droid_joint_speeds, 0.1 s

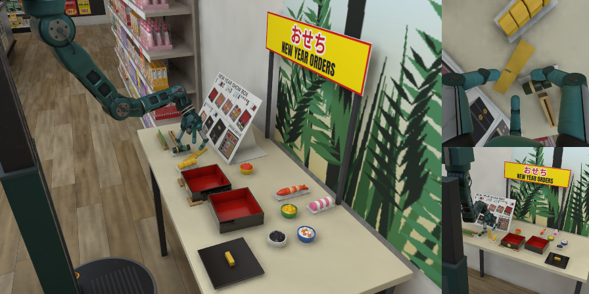R joints -14 22 71 -39 -82 -105, 525 41 43, 0 0 -100, -50 86 0, 60, tips 0 -38 144, 33 19 144, -33 19 144. Torso joints 813. Base. Camera 23 -1230 810, 39 78 -49, 89 -46 -2

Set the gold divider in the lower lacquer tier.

[0.01, 0.00, -0.14, -0.01, 0.11, 0.08, 0.59, 0.000, 0.000, 0.000, 0.000, 0.000, 0.000, 0.000, 0.000, 0.000, 0.000, 0.000, 0.000, 0.00]
